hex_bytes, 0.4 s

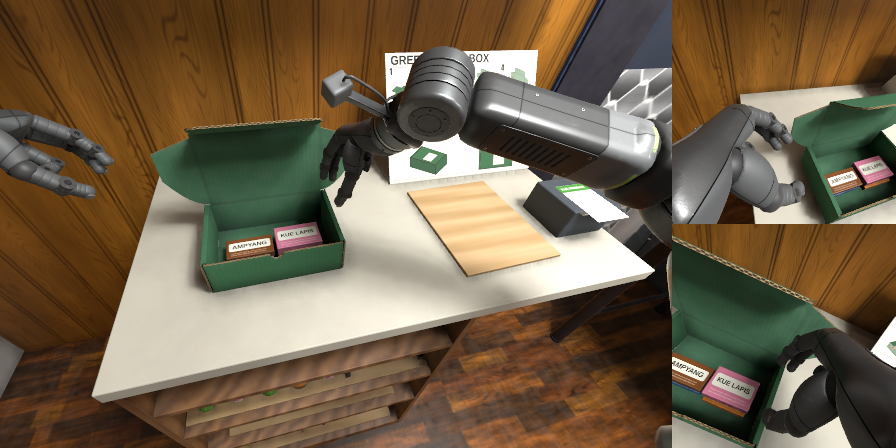R 10 294 399, -30 95 -8, -26 -1 97, 54, tips 15 12 125, 24 81 126, 6 81 126, -10 40 66, -22 39 59. L -304 228 315, 64 74 18, 27 0 -96, 46, tips 15 -16 124, 24 -77 126, 6 -78 126, -10 -40 66, -21 -39 60. Base. Head -14 34. Camera 445, 3 69 72, 100 -4 0

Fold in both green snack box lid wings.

5EC9F34AB7E3B4A84B6ED80080080080080080080080080080080080080080080093E4B78EB84E87B7BF85C800800800800800800800800800800800800800800800800800800800800
